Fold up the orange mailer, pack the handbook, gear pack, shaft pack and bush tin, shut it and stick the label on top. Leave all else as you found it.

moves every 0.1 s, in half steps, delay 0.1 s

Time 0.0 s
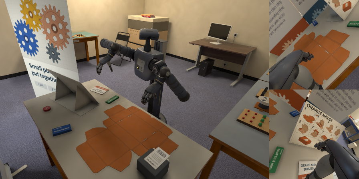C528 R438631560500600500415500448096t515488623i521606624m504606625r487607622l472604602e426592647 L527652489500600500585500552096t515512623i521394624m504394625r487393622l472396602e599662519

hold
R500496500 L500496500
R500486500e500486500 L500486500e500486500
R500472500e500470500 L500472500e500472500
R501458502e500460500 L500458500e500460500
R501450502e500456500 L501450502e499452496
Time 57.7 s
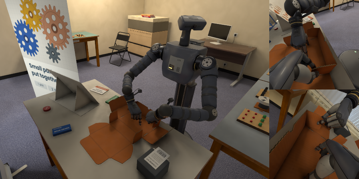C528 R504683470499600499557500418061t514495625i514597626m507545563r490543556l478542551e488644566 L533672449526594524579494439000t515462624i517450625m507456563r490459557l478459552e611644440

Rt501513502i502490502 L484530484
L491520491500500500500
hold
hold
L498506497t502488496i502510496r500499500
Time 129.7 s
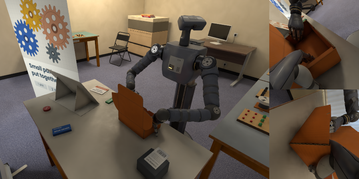C528 R486681481449574456561496421004t514526622i521544623m506546625r488548622l473549609e493651598 L527682442505600500564496423092t515508624i521403627m504399625r488398622l472399604e613639436

hold
R489506495508510504500
R489514495
R489520495 Lm501496501
R489524495
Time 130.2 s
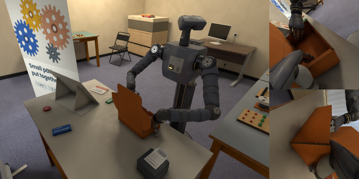C528 R486681481449574457561496420004t513526622i520544623m503546624r488548621l472549609e494652598 L527682442505600500565496424092t515507624i521403627m502398625r488398622l472399604e614639436

R489530495 Lm502496501
R489538495t505523493i498485492m502492496r500497498 Lm503497501
R489544495
Lm504497501
R490546497
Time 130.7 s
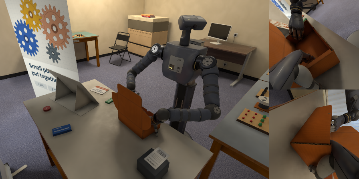C528 R486681481448574457560496420004t513526622i521544623m507546624r487548621l472549609e494651597 L527682443505600499565496424093t515507624i521403627m502397625r488398622l472399604e613639436

Lm504498501
Lm504498501
Lm504499501
Lm504499501
R490544497506510505500t503517496i498489494m498493496r501498499 Lm505499501
R490540497502506503500t501506499i499496498m499498499r500499500
R493534497497500500500t500499500i500501500m500501500r500501500l500501500 Lm504500501
R494530499495494496500t500498500i500502501m501502500r500502500l499502500
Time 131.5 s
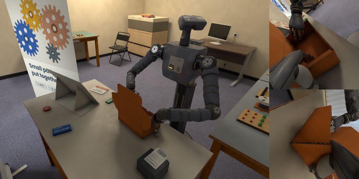C528 R486681481450575456561495421005t512525623i521544623m507546624r488548621l472549609e493651598 L527682442505600499565496424093t515507624i521403627m504397625r488398622l472399604e613639436

R496522501492492496500t501498499i500504501m501504500r500504500l500504500 Lm503501501
R493512500493494500500t501498500i500505501m502505501r500505500l499505500e503500515 Lm503502501
R491500501t503493500i500518501m502517501r499522502l500519501e504502512
R491492501t504484502i501533503m501528503r500524501l499524501e499496513 Lm502503502
R492484503t504475501i502537501m499531502r500526501l501526501 L504518502m501504502
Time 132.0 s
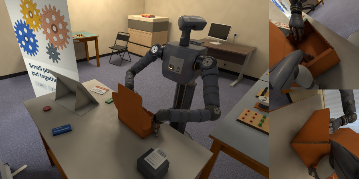C528 R487681481454575453564492424018t513519623i521549625m509553625r487556621l471557609e492650599 L527683442505600500565497424094t515507624i521402627m505396624r488398622l472399604e614639436

R494474502t502474500i500533500m497528500r501525500l501525498 L506508501i501496498m501504502
R497466502t500482499i499526499m498526499r500524501l501523495 L506494501
R501464504500500497500i499522498m496522499r500520499l501518494 L504468499i500497499m501504502
R507464507506500491500m497515499r500513499l501511495 L502440499m499502501
R511448512511500485500r500510499l501506497 L500420500m498499499
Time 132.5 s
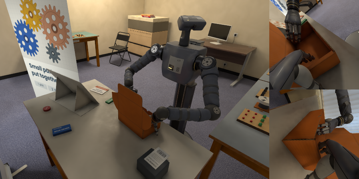C528 R486673482455575452565491424096t515488623i521603625m506602626r487599623l472599605e489647601 L527678442508600499564494424091t515507624i521403627m506401627r488398622l472399604e613638435

R511434519518500480500l500503498 L503418500499500498500
R501436529519506479500l500501500 L516424498500496500500
R488448541519512479500l500501500 L531436495501490502500
R466466559516520481500 L557450494501480502500
R448484575513528483500l499501499 L580464494500472503500
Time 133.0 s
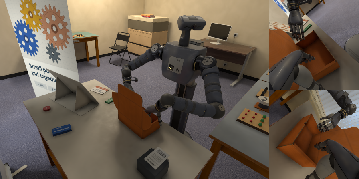C528 R486658491468589467558491419096t515488623i521605625m504606625r487607622l472603603e483639600 L532658441507600499568494427092t515507624i521403627m505399626r488398622l472399604e615631431

R436498583511532485500 L596474497501468504500
R432502583510534483500 L602482498502468506500
R429506583510534483500 L603490500501466504500
R428508584508532484500 L603494502501466504500e648426521
R431508582507532485500 L596496503501470504500
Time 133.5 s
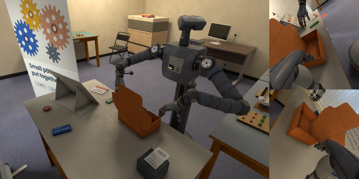C528 R468658513475595484530492405096t515488623i521604625m504606625r487607622l472601604e482628618 L558652441503600500587498451092t515507624i521403627m505399626r488398622l472399604e648625431

R434508580507532485500 L586496502500474503500
R432510581506530484500 L566498502498482501500
R429512583504532482500 L544500500498488501500
R426514585503532483500 L523500498500492500500
R427514587503532483500
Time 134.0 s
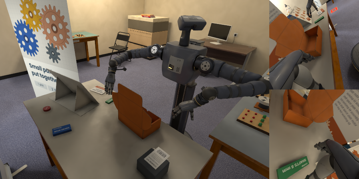C528 R450661536487599494500494400096t515488623i521604625m504606625r487607622l472601604e486615634 L576651441500600500595500468092t515508624i521403627m505399626r488398622l472399604e675592437

R430512587501532484500
R432514586500532483500
R430514587500532483500
R431516589498532484500
R434516587497530485500
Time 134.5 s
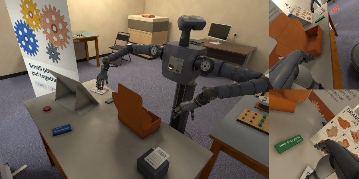C528 R432664560502600495470496405096t515488623i521604625m504606625r487607622l472601604e489602642 L576651441500600500595500469092t515507624i521403627m505399626r488398622l472399604e675589438

R441516582497528485500
R452512564497522490500
R468510545498516494500
R485506523499508496500
hold
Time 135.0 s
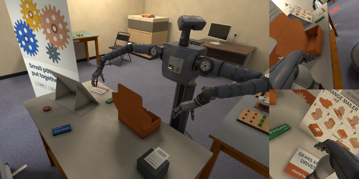C528 R420668577511599491450497413096t515488623i521604625m504606625r487607622l472601604e489600643 L576651441500600500595500469092t515507624i521403627m505399626r488398622l472399604e675589438

hold
hold
hold
hold
L501500502
R501500502 L504500502
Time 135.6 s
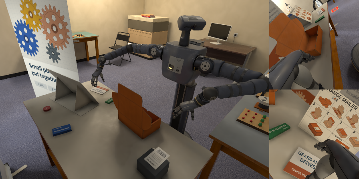C528 R419668577511599491450498413096t515488623i521604625m504606625r487607622l472601604e489600643 L576651441500600500595500469092t515507624i521402627m505399626r488398622l472399604e675589438

hold
hold
hold
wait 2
R500514500
R499530498
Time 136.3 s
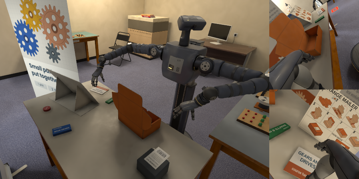C528 R420668578511599491450498413096t515488623i521604625m504606625r487607622l472601604e489600643 L576651441500600500595500469092t515508624i521402627m505399626r488398622l472399604e676588438

R499546498
R499552498
R500548500
R500536500
R500524500
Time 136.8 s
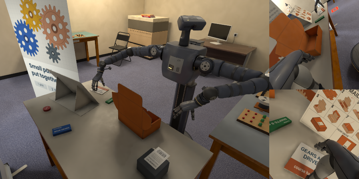C528 R419680577511599491451498413096t515488623i521604625m504606625r487607622l472601604e490609641 L576651441501600500595499469092t515508624i521402627m505399626r488398622l472399604e676588438

R500514500
R500508500
hold
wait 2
Rt500509501i500496500r500496500l500495502
Rt500510501i500495500r500495500l500495503
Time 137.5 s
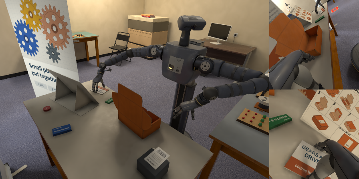C528 R419683577511599491450497413096t515488623i521604625m504607625r487607622l472601604e490612640 L576651441500600500595500469092t515508624i521402627m505399626r488398622l472399604e676588438

Ri500496500l500494503
Rt499501501i500500499r500502500l500495502
Rl500496501
Rl500496501
Rt500506501i500506498m500499500l499509496
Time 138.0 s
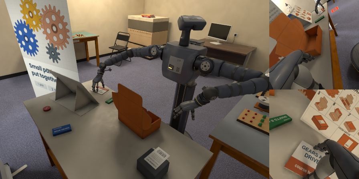C528 R419682577511599491450497413093t515493624i521597627m504606625r487606622l473591608e490612640 L576651441500600500595500469092t515508624i521402627m505399626r488398622l472399604e676588438

Rt500510501i500504499m500498500
Rr500499500l500508497
R500502500
Rt500507501i500501500m500497501
Rt500507501
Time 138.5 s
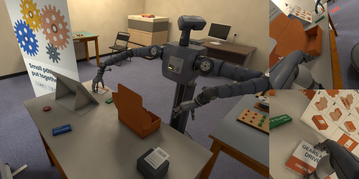C528 R419682578511599491450498413091t515497625i521600626m504607625r487606622l472600605e490612640 L576651441500600500595500469092t515508624i521402627m505399626r488398622l472399604e676588438

Rl500499500
Ri500499500
hold
Rm500497500
Rt500507500m500496500
Rt500508501i500499501r500499500l500500501
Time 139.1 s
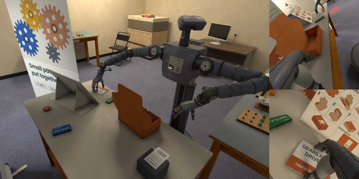C528 R419682577511599491450497413089t516499625i521599626m504606625r487606622l472599605e490612640 L577651441500600500595500469092t515508624i521402627m505399626r488398622l472399604e676588438

Rt500510501i500498501m500496501
Rt500510501i500497501m500495501l500499501
Rt500511501i500497501r500499500
Rt500512501i500497501
Rt500511500r500499500
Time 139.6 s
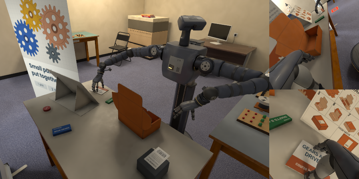C528 R419682577511599491450498413081t516505626i521596627m504605625r487604622l472598606e490612640 L577651441500600500595500469092t515508624i521402627m505399626r488398622l472399604e676588438

R500504500t500510500i500497501m500495501r500498500
Rt500511500m500494501
R500500500500500500500t500512500i500498500r500498500
Rt500513499i500498500m500493500r500498500
R499502498t500513499i500498500r500498500
Rt500513500r500498500
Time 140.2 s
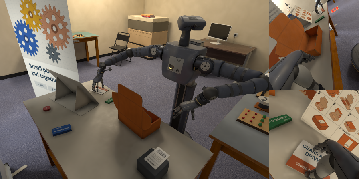C528 R419682578511599492451498413077t516507626i521592628m504606625r487601622l472598606e490612640 L576651441500600500595500469092t515508624i521402627m505399626r488398622l472399604e676588438

R500500500500500500500m500491501r500498500
Rr500498500
Rr500497500
hold
Rr500497500
R500502500t500508500i500501500m500492501r500499500l500501500
R499506498t499496500i500507499m500495501r500504501l500503498
R499506498498502501500t499483498i500513497m500498500r500505500l500506497
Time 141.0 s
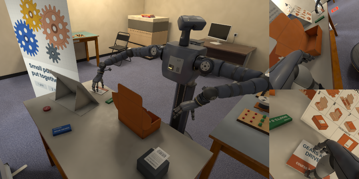C528 R419682578511599492451499413076t516508626i521592628m504607625r488597622l472598606e490612640 L576651441500600500595500469092t515508624i521402627m505399626r488398622l472399604e676588438

Rt499481497i500513496m500500501r500509500
Rt499480496m500502500r500507499l499506497
Rt500487496r500504500
Rt500496499r500501500
Rt500501501
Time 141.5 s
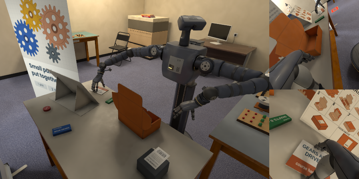C528 R419682577510599491450497413096t515485622i521602625m504606625r488607622l472604602e490612640 L577651441500600500595500469092t515508624i521402627m505399626r488398622l472399604e676588438

hold
hold
Rm499502500
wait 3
R500500500
R500496500
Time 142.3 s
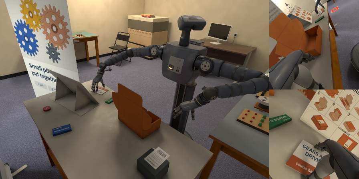C528 R419682577510599491450497413096t515488623i521602625m504606625r488607622l472605602e490612640 L577651441500600500595500469092t515508624i521402627m505399626r488398622l472399604e676588438

R500490500
R500482500
R500478500m500499500
R500476500
R502476499m501499500
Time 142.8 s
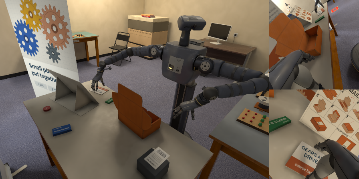C528 R419678577511599491450498413096t515488623i521602625m503607625r488607622l472605602e490609641 L576651441500600500595500469092t515508624i521402627m505399626r488398622l472399604e676588438

R500476500
R500476500
R500476500
R500474500
R500476500
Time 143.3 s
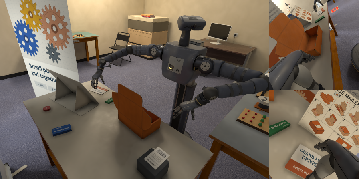C528 R419672577511599491450498413096t515488623i521602625m504607625r488607622l472605602e489605642 L576651441501600500595499469092t515508624i521402627m505399626r488398622l472399604e676588438

R500480500
R500484500
R500490500
hold
hold
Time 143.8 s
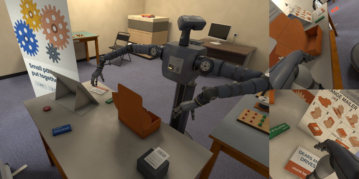C528 R419668577511599491450498413096t515488623i521602625m504607625r488607622l472605602e489601643 L576651441500600500595500469092t515508624i521402627m505399626r488398622l472399604e676588438

R500502500
R499514498
R498530497
R499544496500502500500
R498552497
R498546497
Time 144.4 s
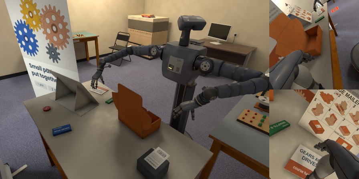C528 R419675577511599491449498414096t515488623i521602625m504607625r488607622l472605602e489606642 L576651441500600500595500469092t515508624i521402627m505399626r488398622l472399604e676588438

R499534498
R500522500
R500516500
hold
hold
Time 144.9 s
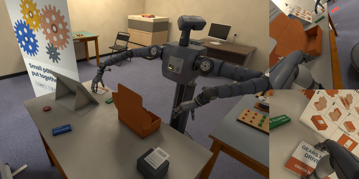C528 R419682576511599491449498414096t515488623i521602625m504607625r488607622l472605602e490613640 L576651441500600500595500469092t515508624i521402627m505399626r488398622l472399604e676588438

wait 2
Rt500505501i500497500m500495500r500495500l500496502
Ri500497500
Rt500508501m500499500
Rt500507500r500496500
Rt500506500r500496500
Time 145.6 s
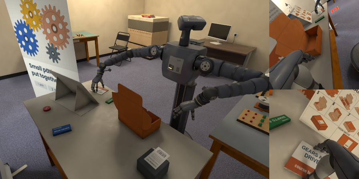C528 R419682576511599491449498414092t515493624i520596627m504603625r488602622l472601604e490613639 L576651441500600500595500469092t515508624i521402627m505399626r488398622l472399604e676588438

Rt500507500i501506498r500495500l500504498
R500502500t500508501i501508498r500495500
Rt500508501r500495500
Rt500507500r500495500
Rt500502500m500499500r500503500
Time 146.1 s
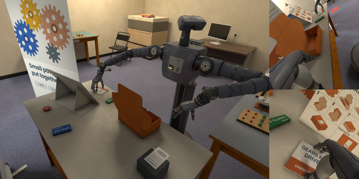C528 R419682576510599491449498414086t515501624i521599626m504605625r488597621l472604602e490613640 L576651441500600500595500469092t515508624i521402627m505399626r488398622l472399604e676588438

Rt500509500i500496501m500497500r500504500
Rt500517500i499492502m500494501l500499500
Rt500522499i499490502m500494501
hold
hold
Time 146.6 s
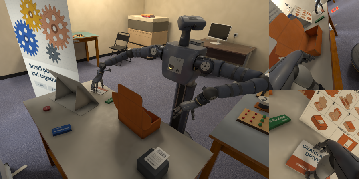C528 R419682576511599491449498414079t516507625i521596627m504606625r488599621l472603602e490613640 L576651441500600500595500469092t515508624i521402627m505399626r488398622l472399604e676588438

Rm500490501l500495503
hold
hold
hold
hold
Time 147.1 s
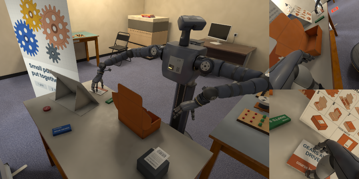C528 R419682576511599492449498414076t516509625i520593627m504608625r488599621l472599605e490613640 L576651441500600500595500469092t515508624i521402627m505399626r488398622l472399604e676588438

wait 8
R499498498
R499494498
R499482498
R504468495
R517460483500502500500
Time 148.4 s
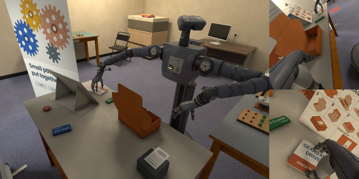C528 R419680576511599491449498414076t516510625i520593627m504609625r488599621l472598605e490612640 L576651441501600500595499469092t515508624i521402627m505399626r488398622l472399604e676588438

R530458466500504500500
R547462446500504500500
R563470430500504500500
R572474419499506498500
R572474416497506500500
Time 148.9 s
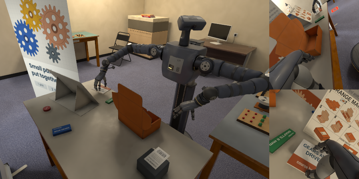C528 R430670563510599491446498416076t516510625i520593627m504609625r488599621l472598605e489601643 L576651441501600500595499469092t515508624i521402627m505399626r488398622l472399604e676588438

R574474417498506501500
R575474419499508498500
R574472417499508498500
R574472417500506500500
R572472419500506500500
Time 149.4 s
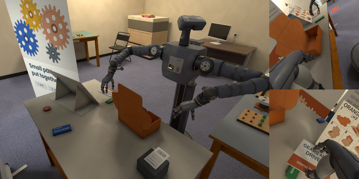C528 R450663540510599490441498419076t516510625i520593627m504609625r488599621l472598605e488606641 L576651441501600500595499469092t515508624i521402627m505399626r488398622l472399604e676588438

R571472417500508500500
R572474416500508500500
R574476417500506500500
R574478417500506500500
R572480416500506500500 L500500500501500502500
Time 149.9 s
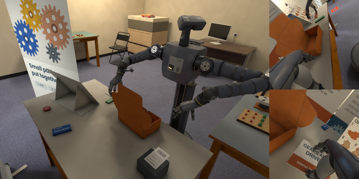C528 R470656518509599489436498423076t516510625i520593627m504609625r488599621l472598605e484627623 L576651441501600500595499469092t515508624i521402627m505399626r488398622l472399604e676588438

R573484413500506500500
R573486413500506500500
R573490413500506500500
R571494414500506500500e511524381
R570500413500506500500e517518384
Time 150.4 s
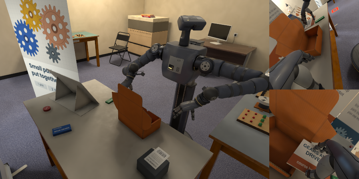C528 R489653495509599489431498428076t516510625i520593627m504609625r488599621l472598605e483641591 L576651441500600500595500469092t515508624i521402627m505399626r488398622l472399604e676587438

R569504411498508501500e527516387
R567510412498508501500
R564516414500506500500
R555532426500504500500
R542546442497504500500
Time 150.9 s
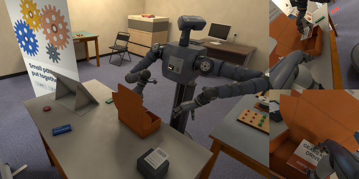C528 R507656471508599489427498432076t516510625i520593627m504609625r488599621l472598605e491645562 L576652441500600500595500469092t515508624i521402627m505399626r488398622l472399604e676587438

R525564467
R511576487e517522513
R502576499500500500500e511520522
R498566501e511518522
R500550500e510514517
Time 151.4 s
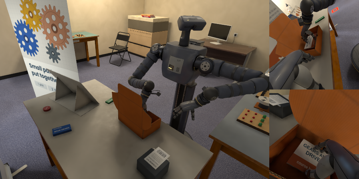C528 R511674464507599488425498433076t516510625i520593627m504609625r488599621l472598605e498650558 L576651441500600500595500469092t515508624i521402627m505399626r488398622l472399604e676587438

R498534501e505508511
R500520503
R500512503
hold
hold
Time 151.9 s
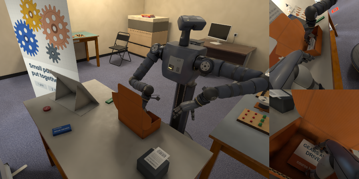C528 R511681464508599488426498433076t516510625i520593627m504609625r488599621l472598605e499653561 L576651441500600500595500469092t515508624i521402627m505399626r488398622l472399604e676587438

hold
R500500500t500511500i500500501m500489501l500501500 L503490490t500505499i501492498m499494500r500495500l500497498
Rt500498501i500505499m500492501r500502500l500503499 L507478475
Rt499483500i501511498m500496501r500505500l500505498 L511462457497498500500
Rt500482499i501512497m501498501r500506500l500505497 L514448441i500496499
Rt500479496r500505500l500503498 L517440431
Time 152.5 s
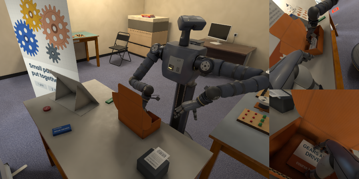C528 R511681464508599488426498433078t516508625i520596627m503607625r488600621l472601604e499653561 L577648438500600500595500469096t515511623i521397625m504394626r488394622l473399604e676583439

R500498500t500485495r500503500 L518434426498498501500
R500488500t500492498 L518434423
R500472500t500499500 L518432423
R500450500t500502501 L518434423497498500500
R500432500 L520434422e466598470
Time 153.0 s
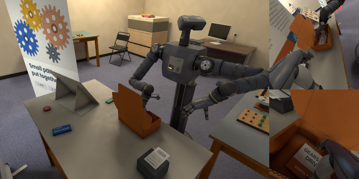C528 R511678465507599488425498433096t515485622i521606624m504606626r488607621l472601604e499652561 L582630416499600499596500471096t515512623i521394624m504393626r488393622l473399604e676583439

R498422504t500502501 L522436420497498500500
R494424509 L518434423
R479438525503500500500e474474499 L517434424497498500500
R464454543e466478522 L514432423
R450472563504500502500 L516432422496498498500
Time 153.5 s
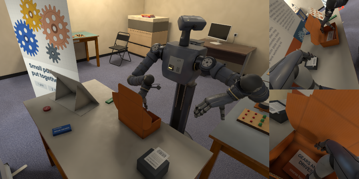C528 R509660467507599488426498433096t515488623i521606624m504606626r488607621l472601604e495647557 L588612395498600497596501472096t515512623i521394624m504393626r488393622l473399604e663603430

R440486578505500504500 L514434423e428462465
R436492586505500504500 L517434424496498498500e440438472
R436492586504500502500 L518432423e441426476
R435494584506500501500 L516434427496496498500e435418485
R435494584507500503500 L515442432
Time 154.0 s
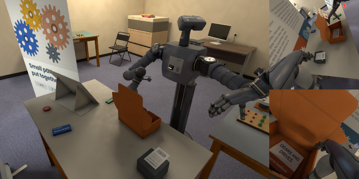C528 R494655487505600492425498433096t515488623i521606624m504606626r488607621l472601604e485643576 L592594374498600496596501473096t515512623i521394624m504393626r488393622l473399604e644592422

R435494584507500503500 L513456449496498498500
R435492584505500504500 L507470468
R436492586505500504500 L504484485
R436492583 L503494493
R440492578504500502500
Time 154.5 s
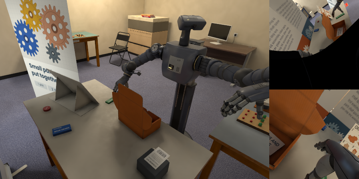C528 R478653508502600496426499433096t515488623i521606624m504606626r488607621l472601604e481635603 L595584363498600495597501474096t515512623i521394624m504393626r488393622l473399604e630574421

R445494571505500504500
R458494555
R471496535503500500500 L500500500
R486498518
hold
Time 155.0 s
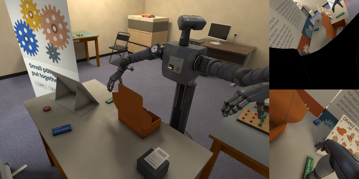C528 R464652527500600500426500433096t515488623i521606624m504606626r488607621l472601604e482624622 L595584362499600494597500475096t515512623i521394624m504393626r488393622l473399604e630574421

hold
hold
hold
B500500497
B500500490
B500500481
